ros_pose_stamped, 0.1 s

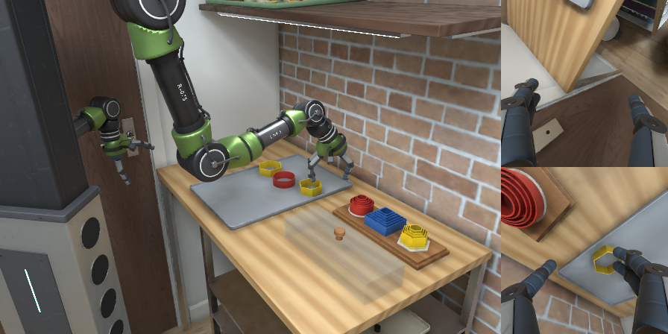R 453 -575 98, 22 2 -98, -11 99 0, 83, tips 0 -51 145, 12 49 147, -12 50 147. L 457 78 100, 53 -27 -80, -76 27 -60, 126, tips 0 75 145, 12 -74 147, -12 -74 147. Base. Camera -713 -603 682, 88 21 -43, 21 -98 -4
right_pose: {position: {x: 0.4528, y: -0.5751, z: 0.0978}, orientation: {x: -0.055, y: 0.993, z: 0.007, w: 0.109}}
right_gripper: {position: 0.0834}
right_thumb: {thumb_x: 0.0000, thumb_y: -0.0509, thumb_z: 0.1453}
right_index: {index_x: 0.0115, index_y: 0.0494, index_z: 0.1468}
right_middle: {middle_x: -0.0115, middle_y: 0.0498, middle_z: 0.1468}
left_pose: {position: {x: 0.4574, y: 0.0782, z: 0.0995}, orientation: {x: -0.539, y: 0.781, z: -0.278, w: 0.150}}
left_gripper: {position: 0.1261}
left_thumb: {thumb_x: 0.0000, thumb_y: 0.0752, thumb_z: 0.1454}
left_index: {index_x: 0.0115, index_y: -0.0741, index_z: 0.1465}
left_middle: {middle_x: -0.0115, middle_y: -0.0741, middle_z: 0.1465}
base: {forward: 0.0000, left: 0.0000, turn_left: 0.000}

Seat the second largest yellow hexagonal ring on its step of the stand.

right_pose: {position: {x: 0.4973, y: -0.5258, z: 0.0838}, orientation: {x: -0.093, y: 0.987, z: 0.016, w: 0.130}}
right_gripper: {position: 0.0836}
right_thumb: {thumb_x: 0.0000, thumb_y: -0.0512, thumb_z: 0.1453}
right_index: {index_x: 0.0115, index_y: 0.0498, index_z: 0.1467}
right_middle: {middle_x: -0.0115, middle_y: 0.0497, middle_z: 0.1467}
left_pose: {position: {x: 0.4573, y: 0.0782, z: 0.0996}, orientation: {x: -0.539, y: 0.781, z: -0.278, w: 0.150}}
base: {forward: -0.0001, left: -0.0003, turn_left: 0.000}
